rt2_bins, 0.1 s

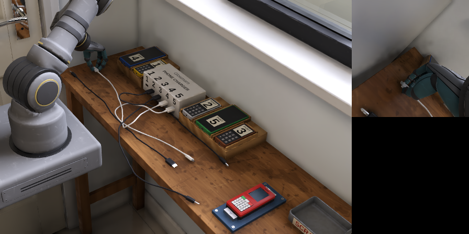R 392 335 818, 0 0 -100, 100 4 0, 7, tips 13 29 104, 18 49 105, 3 49 104. Base. Camera -267 -941 1689, 50 63 -60, 81 -59 5

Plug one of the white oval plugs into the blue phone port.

0 128 127 131 128 128 128 254 128 126 129 128 129 128 128 128 128 128 128 128
